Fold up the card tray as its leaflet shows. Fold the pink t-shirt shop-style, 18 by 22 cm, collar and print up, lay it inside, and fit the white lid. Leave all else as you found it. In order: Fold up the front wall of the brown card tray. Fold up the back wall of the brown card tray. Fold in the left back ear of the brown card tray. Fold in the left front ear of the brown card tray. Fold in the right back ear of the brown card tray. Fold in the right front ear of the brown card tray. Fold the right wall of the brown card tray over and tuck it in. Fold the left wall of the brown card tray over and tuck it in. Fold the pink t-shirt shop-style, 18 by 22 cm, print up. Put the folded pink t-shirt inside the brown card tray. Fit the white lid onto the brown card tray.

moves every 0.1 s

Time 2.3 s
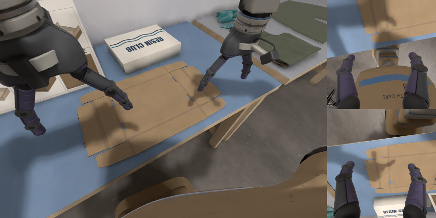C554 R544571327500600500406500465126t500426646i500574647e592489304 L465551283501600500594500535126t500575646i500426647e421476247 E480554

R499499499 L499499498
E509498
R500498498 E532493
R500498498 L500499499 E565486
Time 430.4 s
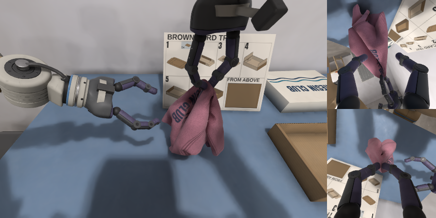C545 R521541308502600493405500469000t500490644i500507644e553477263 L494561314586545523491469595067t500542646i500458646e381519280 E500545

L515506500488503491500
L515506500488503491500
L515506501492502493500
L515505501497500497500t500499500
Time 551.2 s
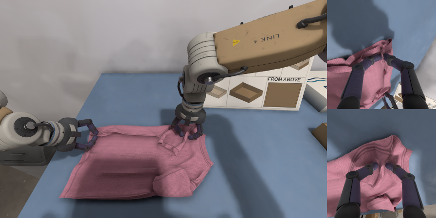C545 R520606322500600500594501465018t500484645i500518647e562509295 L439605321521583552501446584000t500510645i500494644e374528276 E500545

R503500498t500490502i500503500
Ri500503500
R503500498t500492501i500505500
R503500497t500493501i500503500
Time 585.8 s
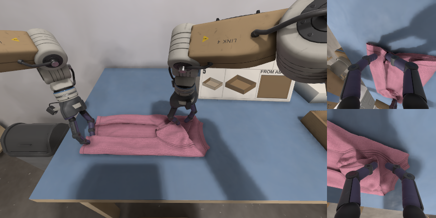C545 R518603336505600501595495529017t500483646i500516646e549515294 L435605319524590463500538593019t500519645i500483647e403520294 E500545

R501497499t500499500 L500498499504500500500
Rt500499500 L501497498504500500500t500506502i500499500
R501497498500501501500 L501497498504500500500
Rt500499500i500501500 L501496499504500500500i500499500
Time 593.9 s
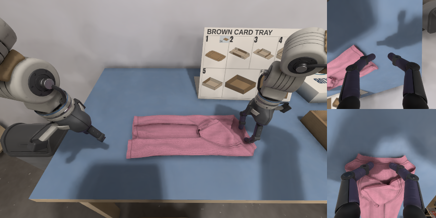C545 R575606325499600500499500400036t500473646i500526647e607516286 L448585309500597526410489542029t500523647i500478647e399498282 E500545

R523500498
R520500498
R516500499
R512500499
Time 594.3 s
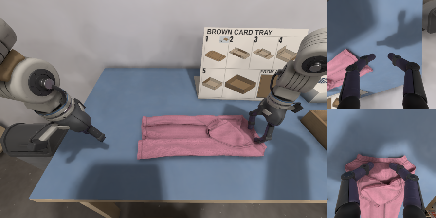C545 R583606325499600500499500400036t500473646i500526647e612517283 L448585309500597526410489542029t500523647i500478647e399498282 E500545

R508500499
R505500499i500501500
hold
hold
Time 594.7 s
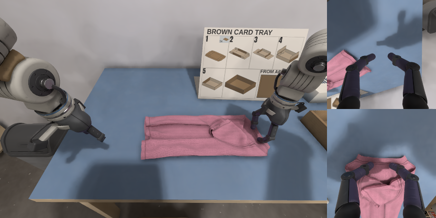C545 R585607325500600500499500400036t500473646i500526646e613517283 L448585309500597526410489542029t500523647i500478647e399498282 E500545

hold
R496492499500498499500t500501500i500500501 L506499498500499499500
R491482501500495499500i500499500 L512500497
R485472502500491500500t500505499i500491498 L518502495500499498500
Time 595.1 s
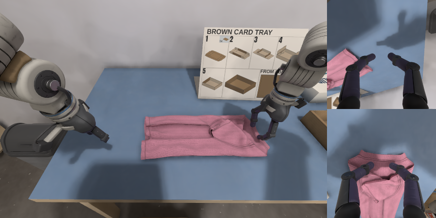C545 R583602326500600500504500400034t500474646i500526647e611515283 L451586309501597525409490541029t500523647i500478647e401498283 E500545

R480468503500489500500t500508498i500487496 L523503494500499497500
R476472504500487499500t500499500i500500501 L525502494500499497500
R472480504500485499500t500497501i500505501e472482508 L525502495501499497500
R469489503499484498500i500506502e468484509 L525503495501499497500
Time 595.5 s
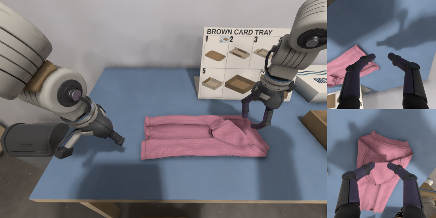C545 R572592328501600500525500403030t500476646i500522646e603507285 L462587307504596526408493539029t500523647i500478647e410498286 E500545

R467496502499484498500t500500501e468491511 L525503495500499497500
R466499502500483498500 L525503494500499497500
R467500502500483498500 L525502494500499496500
R466500503500483498500 L525502494500499496500e519502504
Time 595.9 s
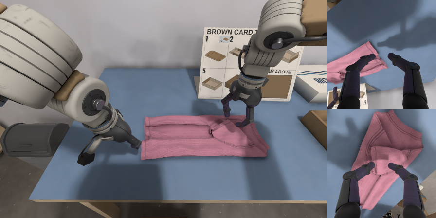C545 R558592329505600500549498413031t500476646i500524647e589504289 L474589305508596526407498538029t500523647i500478647e419499289 E500545

R466500503500483499500i500499500 L525503495500499497500e520501503
R465501502500483499500 L526503495500499497500
R466501502500483498500 L526502495500500497500
R466500502500483498500 L525502494500500497500
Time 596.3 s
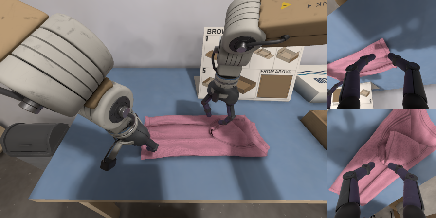C545 R543592331508600501569495428030t500476646i500523647e575504292 L485591303511596526407501537029t500523647i500478647e429499290 E500545

R466500502501483498500t500501500 L525503494500499496500t500499500
R466500502501482498500 L526503495501499496500
R466500502500483498500 L525502495501499497500
R467500503500483498500 L525502494500499497500
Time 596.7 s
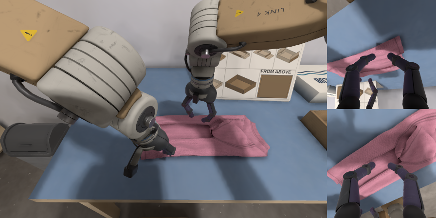C545 R528593333511599503585493449029t500477646i500523647e559505292 L497592301515595526406505535028t500522646i500478647e438501291 E500545

R470500503500484499500 L524502494500499497500
R481500501500490500500 L515501496
R493499499e494508502
R497499499501499500500i500499500e498509504 L502499499500500499500
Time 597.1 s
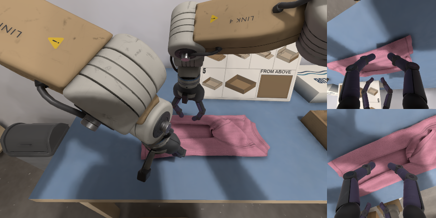C545 R521593334511599504591492460029t500477646i500523647e550507291 L502593300517595526406507534028t500522646i500478647e444503291 E500545

R492499500501496499500e491508501 L506500498
R488499500500494499500 L509500498500500499500
R492499499500496500500 L506500498
L502499498
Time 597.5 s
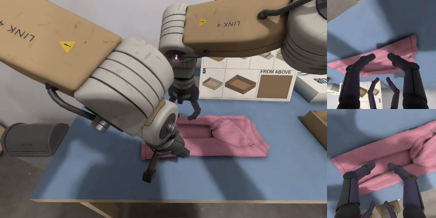C545 R518593334511599505593491465028t500477646i500522647e547510291 L505594300518595526406508534028t500522646i500478647e446504291 E500545

hold
hold
R500499498
hold
L499499500
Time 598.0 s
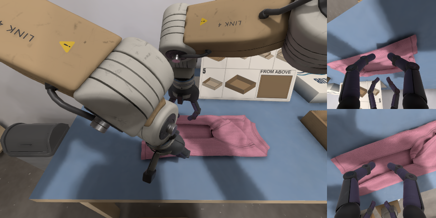C545 R518593334511599506593492465028t500477646i500522647e547509291 L505594299518595526406508534028t500522646i500478647e446504291 E500545

hold
hold
hold
B501499506
B503497520
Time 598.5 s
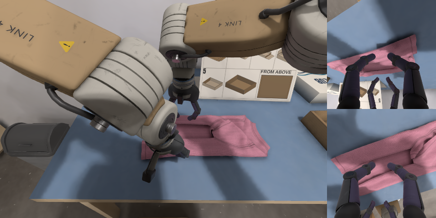C545 R518593334511599506593492465028t500477646i500522647e547509291 L505594300518595526406508534028t500522646i500478647e445504291 E500545

B505494536
B507492551
B509490562
B510490565
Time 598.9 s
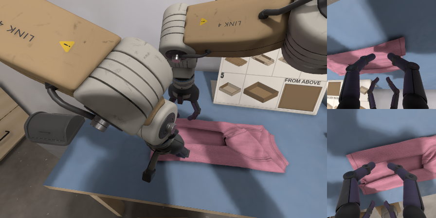C545 R518594334511599506593492465028t500477646i500522647e547510291 L505594300518595526406508534028t500522646i500478647e445504291 E500545

B510490565
B508491557
B507493547
B505495531
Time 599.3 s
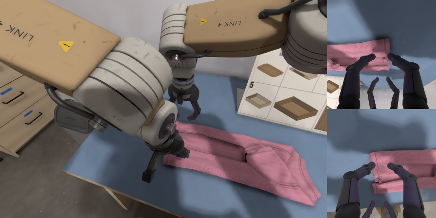C545 R518593334511599506593491465028t500477646i500522647e547509291 L504594300518595526406508534028t500522646i500478647e445504291 E500545

B502498514
hold
hold
hold
